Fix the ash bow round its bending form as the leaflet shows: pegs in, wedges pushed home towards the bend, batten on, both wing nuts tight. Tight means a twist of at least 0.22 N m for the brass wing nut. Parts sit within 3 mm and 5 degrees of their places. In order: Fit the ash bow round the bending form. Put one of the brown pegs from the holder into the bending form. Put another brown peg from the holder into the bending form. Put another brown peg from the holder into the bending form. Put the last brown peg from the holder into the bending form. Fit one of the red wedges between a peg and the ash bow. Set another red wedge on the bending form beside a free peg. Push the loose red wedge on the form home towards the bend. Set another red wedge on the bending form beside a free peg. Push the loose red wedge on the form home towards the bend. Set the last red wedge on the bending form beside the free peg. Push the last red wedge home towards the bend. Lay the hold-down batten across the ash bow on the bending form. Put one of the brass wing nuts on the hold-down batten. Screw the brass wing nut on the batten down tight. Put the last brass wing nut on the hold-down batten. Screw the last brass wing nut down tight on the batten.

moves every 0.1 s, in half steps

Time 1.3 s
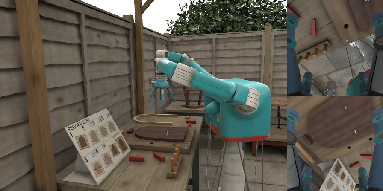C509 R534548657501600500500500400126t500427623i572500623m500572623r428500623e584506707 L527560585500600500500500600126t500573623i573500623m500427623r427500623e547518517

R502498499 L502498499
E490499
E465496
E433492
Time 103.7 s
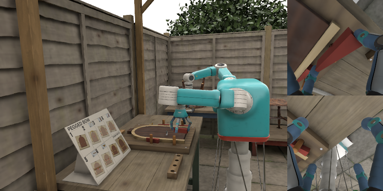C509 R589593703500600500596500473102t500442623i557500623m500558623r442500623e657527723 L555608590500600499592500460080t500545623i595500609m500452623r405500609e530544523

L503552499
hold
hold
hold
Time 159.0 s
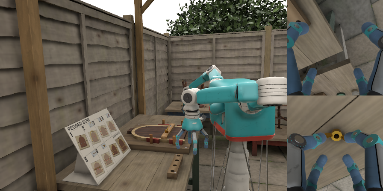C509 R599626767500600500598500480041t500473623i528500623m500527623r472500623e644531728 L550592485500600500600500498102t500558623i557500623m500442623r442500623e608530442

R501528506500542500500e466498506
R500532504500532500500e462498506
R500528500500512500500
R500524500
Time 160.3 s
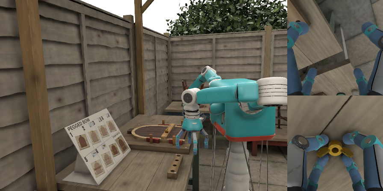C509 R599636768500600500592500461030t500479624i523500623m500523623r477500623e634532730 L550592485500600500600500498102t500558623i557500623m500442623r442500623e608530442

Rt500506500i494500500m500493500
Rt500504500i494500500m500495500r505500500
Rt500503498i496500498m500496498r503500498
Rt500508496i490500495m500490495r509500495
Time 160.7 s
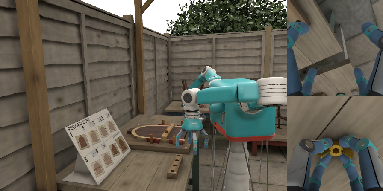C509 R599636768500600501592500461019t500485624i517500624m500517624r484500623e635532730 L550592485500600500600500498102t500558623i557500623m500442623r442500623e608530442

R500498496t500512494i484500492m500484492r514500492
R492476482498492501500t500512493i484500491m500483491r514500492
R486454464498482501500t500511494r513500493
R473452435500472500500
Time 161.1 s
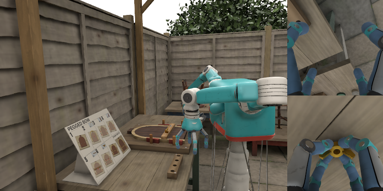C509 R597632764500600500594500467016t500487622i516500623m500517623r486500621e639531729 L550592485500600500600500498102t500558623i557500623m500442623r442500623e608530442

R461460407502464499500t500509495r512500494
R452468396500458500500
R453472393500456500500t500506497i489500495m500488495r507500497
R453476393500458500500
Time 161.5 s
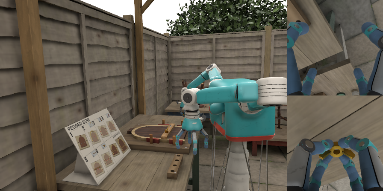C509 R588625743500600500600500496017t500487622i516500623m500517623r486500622e643528727 L550592485500600500600500498102t500558623i557500623m500442623r442500623e608530442

R453478393500458500500i489501495m500487494r507501497
R452478391499458498500i489501495r507501497
R452476391499458498500
R452476391498458501500i489501494r508501496
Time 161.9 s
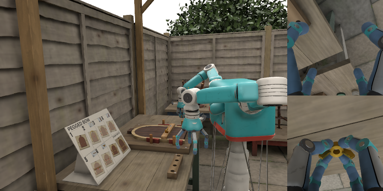C509 R577621720501600501596499527017t500487623i516500623m500517623r486500622e638528728 L550592485500600500600500498102t500558623i557500623m500442623r442500623e608530442

R453476393498458501500
R453476393500458500500t500507496i488501494m500486493r509501496
R453476393500458500500i488501494m500485493r509501496
R452476391500458500500t500508496i488501494r509501496
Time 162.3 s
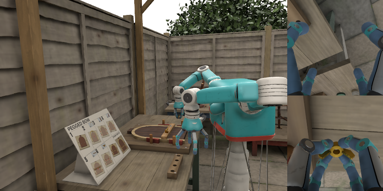C509 R567616697500600500583500555017t500487622i516500622m500517623r486500622e623531730 L550592485500600500600500498102t500558623i557500623m500442623r442500623e608530442

R452476391500458500500i487501494m500485492r509501496e401510489
R453476393500458500500i487501493r510501495e394504477
R453476393500458500500i487501493m500484492r510501495e393500468
R454480390498458501500t500509496i486501493r510502495
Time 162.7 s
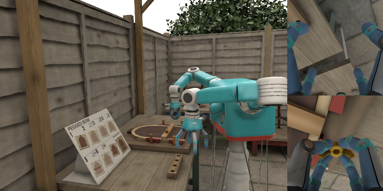C509 R556611674500600501562500578017t500487622i516500622m500517623r486500622e601533725 L550592485500600500600500498102t500558623i557500623m500442623r442500623e608530442

R455484392498458501500i487502493r510502495
R458496404500466500500i486502493r510502495
R467508420500476500500t500509495i486502493m500484491r511502495
R481508453i486502493r511502495
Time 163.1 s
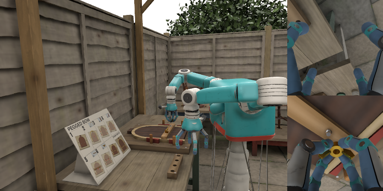C509 R547611653500600500540499591016t500487623i516500622m500517623r486500622e580535714 L549592485500600500600500498102t500558623i557500623m500442623r442500623e608530442

Ri486502493r510502495
Ri486502493m500484492r510502495
Ri486502493r510502495
Ri486502493r510502495
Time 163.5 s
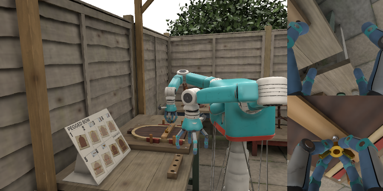C509 R546612651500600500540500592016t500487622i516500622m500517622r486500622e579536712 L550592485500600500600500498102t500558623i557500623m500442623r442500623e608530442

Ri486502493r510502495
Ri486502493r510502495
R501496502i486502493r510502495
Ri486502493r510502495
Ri486502493m501483491r510502495
Ri486502493r510502495
Ri486502493r510502495
R500500500501500497500i486502493r510503495
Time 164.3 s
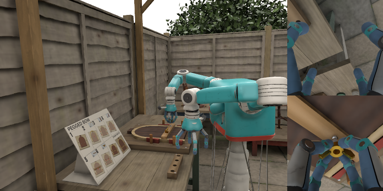C509 R546612652500600500540500592016t500487622i516500622m500517622r486500622e579536713 L550592485500600500600500498102t500558623i557500623m500442623r442500623e608530442

R499508498i486503493r510503495
R500512496500498496500i486503493r510503495
R501514495501500495500i486503493r510503495
R501512497501500495500i486503493m501483491r510503495
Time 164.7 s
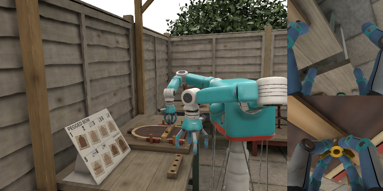C509 R546615651504600501539498592016t500487622i516500622m500517622r486500622e577538711 L550592485500600500600500498102t500558623i557500623m500442623r442500623e608530442

R501508497i486503493m501483491r510503495
R502506499i486503493m501483491r510503495
R500506500t500508496i486503493m501483491r510503495
R500506500i486503493m501483491r510503495
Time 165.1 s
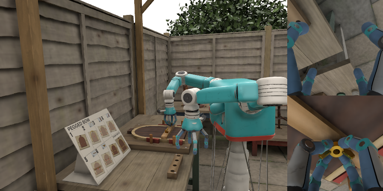C509 R546617651504600501539498592016t500487622i516500622m500517622r486500622e576539711 L550592485500600500600500498102t500558623i557500623m500442623r442500623e608530442

Ri486503493m501483491r510503495
R500500500t500509496i485503493m501482491r510503495
Rt500509495i485503492m501482490r511503494
Ri485503492m501482490r511503494
Ri485503492m501482490r511503494
Ri485503492m501482490r511503494
R500500500501522502500i485503493r511503495e500494500
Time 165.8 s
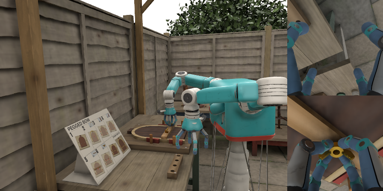C509 R546617651504600501541498591016t500487622i515500622m500517622r486500622e576539711 L550592485500600500600500498102t500558623i557500623m500442623r442500623e608530442

R500502500502558503500t500509496i485503493m501482490r511503495
R501502502502584503500i485503493m501482490r511503495
R499502503501594502500i485503492r511503495
R500502504500596500500i485503492m501482490r510504495
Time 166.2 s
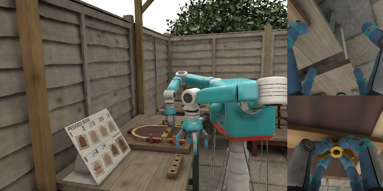C509 R546617651502600500585498553016t500487623i515500622m500517622r486500622e576539711 L550592485500600500600500498102t500558623i557500623m500442623r442500623e608530442

R500502504500598500500i485503492m501482490r511504495e504496502
R500502504500598500500i485504492m501482490r511504495
R501502506500596500500i485504492r511504494
R501502506500576500500i485504492r511504494
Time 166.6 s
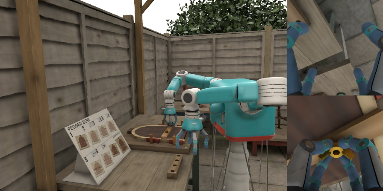C509 R546617651501600499599498487016t500487623i515500622m500517622r486500622e577538712 L550592485500600500600500498102t500558623i557500623m500442623r442500623e608530442

R503502505500538500500i485504492r511504494
R502502503500512500500i486504493r511504495
Ri486504493r511504495
Ri486504493r511504495
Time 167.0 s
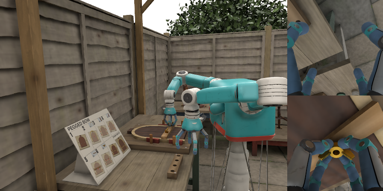C509 R546617651501600498597499478016t500487623i515500622m500517622r486500622e577538712 L550592485500600500600500498102t500558623i557500623m500442623r442500623e608530442

R505500504503500498500t500504498i493502497m500490496r506502498
R508496505507500500500t500501500i499500500m500499500r501500500
R509492507514500501500t500499500i501500500m500502500r499500500
R511488510520500498500t500498500i503500500m500503500r498500500
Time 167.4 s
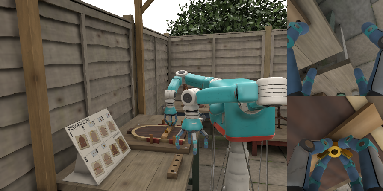C509 R546616652501600505597500478019t500485623i515500622m500518623r481500624e576538711 L549592485500600500600500498102t500558623i557500623m500442623r442500623e608530442

R511484514520502495500t500497499i505500500m500504500r498500499
R508482518522502494500t500490499i509500500m500508500r496500498
R507480519522500494500t500483500i517500501m500516500r489500497
R507478519522500494500t500477500i524500501m500524500r482500496
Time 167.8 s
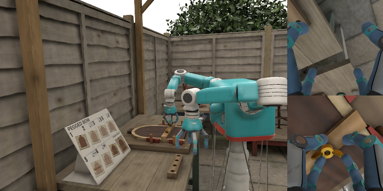C509 R547613656505598520597500477043t500472623i527500623m500529623r466500624e573536707 L549592485500600500600500498102t500558623i557500623m500442623r442500623e608530442

R507478519520500495500t500474500i528500500m500528500r475500495
R507480517520500495500t500473500i529500500m500529500r466500495
R506484518517500497500t500472500i529500500m500529500r472500500
R506486522511500498500t500476500i525500500m500523500r480500502e503484498
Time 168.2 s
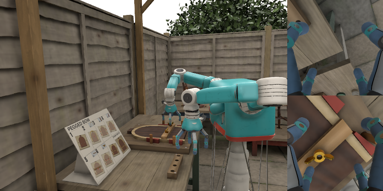C509 R548610660508594532597500477112t500438624i562500624m500564624r432500621e571533705 L549592485500600500600500498102t500558623i557500623m500442623r442500623e608530442

R497490527504498500500r492500502e510486506
R482494529500494500500e512500512
R474498531500490500500r501500501e513502513
R479498536500490500500e516500516
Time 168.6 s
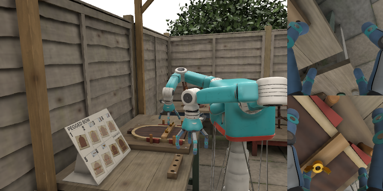C509 R545609666506594534598500483126t500428623i573500623m500573623r425500622e574532707 L550592485500600500600500498102t500558623i557500623m500442623r442500623e608530442

R491498540500490500500
R507498540500490500500r504500502
R521500532501492502500r506500503
R532500518501492502500r508500504
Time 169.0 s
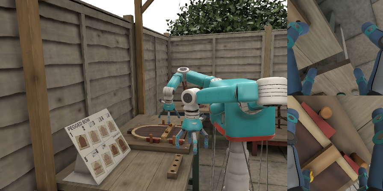C509 R546609673503594534599501489126t500428623i573500623m500573623r422500621e579531712 L549592485500600500600500498102t500558623i557500623m500442623r442500623e608530442

R534498503502490499500r509500504
R535498489502488499500r508500503
R527498475500488500500r505500502
R514498464500490500500r502500500
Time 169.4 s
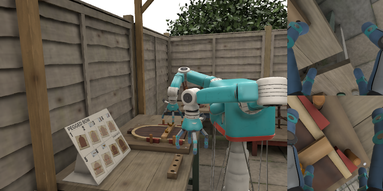C509 R552609670501594534600500497126t500428623i573500623m500573623r433500626e581531713 L550592485500600500600500498102t500558623i557500623m500442623r442500623e608530442

R497498460499490498500r499500499
R484498461499490498500r496500498
R471498471500490500500r492500498
R462498483501490502500r491500497
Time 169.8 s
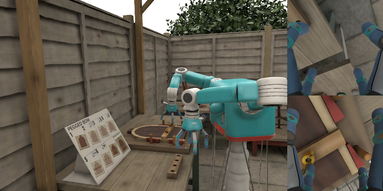C509 R548609664499594534600499504126t500428623i573500623m500573623r433500626e575532708 L550592485500600500600500498102t500558623i557500623m500442623r442500623e608530442

R457498498501490502500r490500496
R456498512500490500500r492500497
R464498526498490501500r494500497
R476498535499492503500
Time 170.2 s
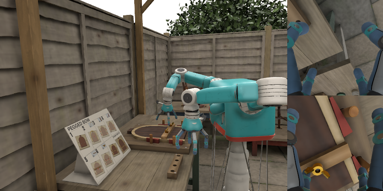C509 R540609667496594534599500512126t500428623i573500623m500573623r422500621e574533707 L549592485500600500600500498102t500558623i557500623m500442623r442500623e608530442

R495498538501492502500r501500500e524490521
R508498537500490500500r504500502
R522498529500490500500r507500504
R535498519502490499500r509500505
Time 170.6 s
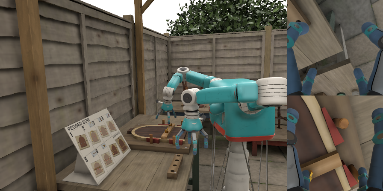C509 R541609673493594533598501518126t500428623i573500623m500573623r422500621e579531712 L549592485500600500600500498102t500558623i557500623m500442623r442500623e608530442

R540500502502490499500r509500504
R539500487502488499500r508500503
R528500472499488498500r504500501
R514498464499488498500
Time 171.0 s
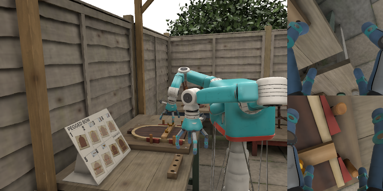C509 R547609670491594533597500526126t500428623i573500623m500573623r433500625e581531713 L550592485500600500600500498102t500558623i557500623m500442623r442500623e608530442

R499498459500490500500r497500499
R483498459500490500500r495500498
R470498469500490500500r493500498
R461498481500490500500r492500497
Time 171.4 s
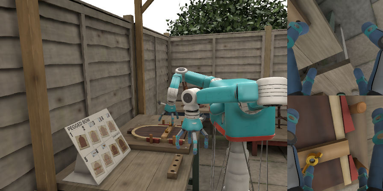C509 R543610663489594532594499533126t500428623i573500623m500573623r431500625e575532708 L550592485500600500600500498102t500558623i557500623m500442623r442500623e608530442

R458496495500490500500r492500497
R458496511500490500500r494500497
R466498525499492503500
R479498536499492503500
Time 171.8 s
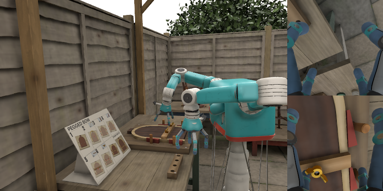C509 R535610665486594531592500540126t500428623i573500623m500573623r421500620e574533707 L550592485500600500600500498102t500558623i557500623m500442623r442500623e608530442

R491498531500492500500r503500502
Rr506500503
Rr508500504
Rr510500505
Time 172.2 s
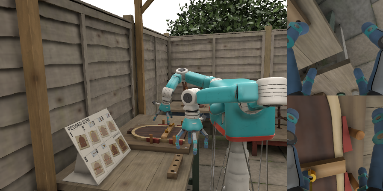C509 R534610668486594531590500543126t500428623i573500623m500573623r421500620e576533709 L550592485500600500600500498102t500558623i557500623m500442623r442500623e608530442

Rr511500505
Rr511500505
Rr511500504
hold
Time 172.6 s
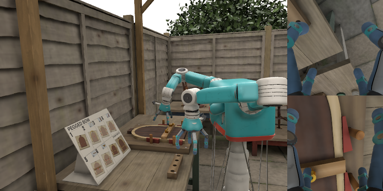C509 R534610668486594531590500543126t500428623i573500623m500573623r428500623e576533709 L550592485500600500600500498102t500558623i557500623m500442623r442500623e608530442

R501498502501500502500r508500503
Rr506500502
hold
R508496509500498500500r504500501
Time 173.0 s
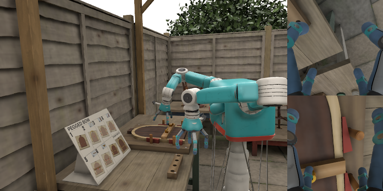C509 R534610668485594531590500543126t500428623i573500623m500573623r431500624e576533709 L549592485500600500600500498102t500558623i557500623m500442623r442500623e608530442

R512492521500494500500r502500501e521488516
R522492522500490500500
R530494512500488500500r501500500
R536498498502488499500r499500500
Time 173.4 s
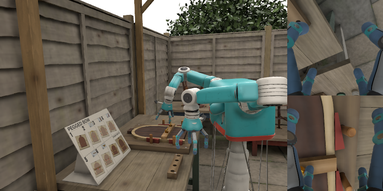C509 R539609672483594530587500549126t500428623i573500623m500573623r433500625e581531713 L550592485500600500600500498102t500558623i557500623m500442623r442500623e608530442

R532500483502490499500r498500499
R524498470500490500500r495500499
R512498461500490500500r494500498
R495498456500490500500r493500497
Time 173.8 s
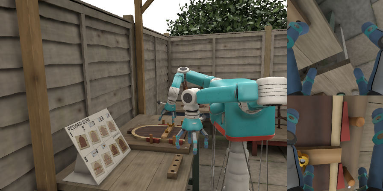C509 R542609665481594529584500555126t500428623i573500623m500573623r433500626e580531712 L550592485500600500600500498102t500558623i557500623m500442623r442500623e608530442

R482498457499490498500r493500497
R470496469500490500500r491500496
R461496481498490501500r491500496
R456496496498490501500r494500497
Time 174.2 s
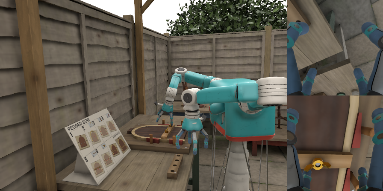C509 R535609660479594527579500561126t500428623i573500623m500573623r424500622e574532707 L550592485500600500600500498102t500558623i557500623m500442623r442500623e608530442

R460498512498490501500
R470498524500490500500r501500500
R483498533501492502500r504500502e518492515
R496498537501492502500r507500503e524494521
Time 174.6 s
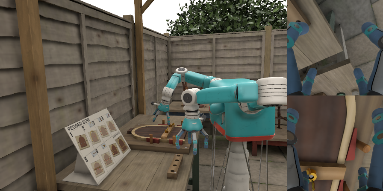C509 R530609665477594526575500567126t500428623i573500623m500573623r419500619e575532708 L549592485500600500600500498102t500558623i557500623m500442623r442500623e608530442

R513498534500490500500r508500504e529498525
R527498526500488500500r510500505
R536500514500488500500r510500505
R538500498502490499500r507500503
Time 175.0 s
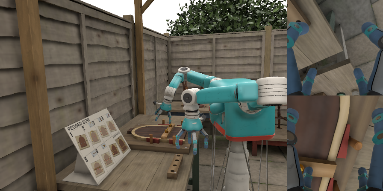C509 R535609669475594523569501572126t500428623i573500623m500573623r431500625e581531714 L549592485500600500600500498102t500558623i557500623m500442623r442500623e608530442

R535500481502490499500
R525498467500490500500r499500500
R512498458500488500500r496500499
R497498455500488500500r494500498
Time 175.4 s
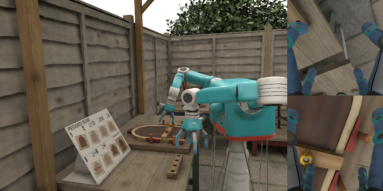C509 R538609662474594522563500577126t500428623i573500623m500573623r435500626e580532712 L550592485500600500600500498102t500558623i557500623m500442623r442500623e608530442

R483498459500490500500r492500497
R486498473500494500500r491500496
R503496489r492500496
R510496501r495500497
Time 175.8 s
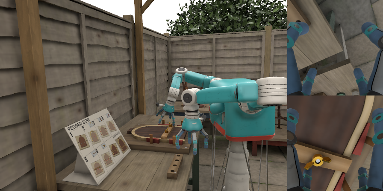C509 R537609657473594521560500580126t500428623i573500623m500573623r426500622e576532709 L549592485500600500600500498102t500558623i557500623m500442623r442500623e608530442

Rr498500500
R504498502r501500501
hold
Rt500501500i499500500m500499500r504500501
R507500496494494494500t500509500i490500500m500490500r511500501
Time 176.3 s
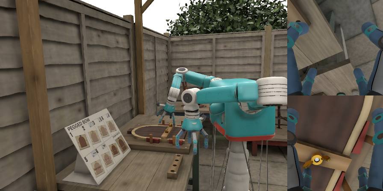C509 R538609658473594521560500580126t500428623i573500623m500573624r427500623e576532709 L550592485500600500600500498102t500558623i557500623m500442623r442500623e608530442

R516506488486486480500t500512500i488500500m500488500r513500500
R523512484481482472500t500511499i490500499m500490499r511500499e511500510
R525514483480480470500t500508499i491500499m500491499r510500499
R527514482484482472500t500506500i490500500m500490500r511500500
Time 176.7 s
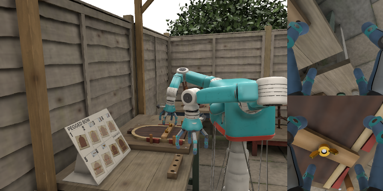C509 R542612654488599507550500586105t500441623i559500623m500559623r441500623e578532711 L550592485500600500600500498102t500558623i557500623m500442623r442500623e608530442

R527514482487486478500t500505500i489500500m500489500r512500500
R520510486491492484500t500505500i488500500m500489500r512500500
R510502494t500506500i489500500m500489500r512500500
Rt500507500i488500500m500489500r512500500
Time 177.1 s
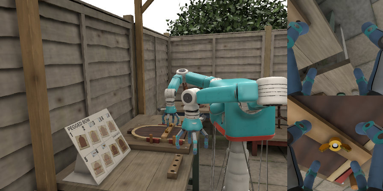C509 R546615651500600500545500590085t500448623i546500623m500547623r455500623e578534711 L550592485500600500600500498102t500558623i557500623m500442623r442500623e608530442

R503498501500498500500t500508500i488500500m500488500r512500500
Rt500509500i488500500m500488500r512500500
Rt500508500i488500500m500488500r511500500
Rt500512500i494500500m500494500r505500500
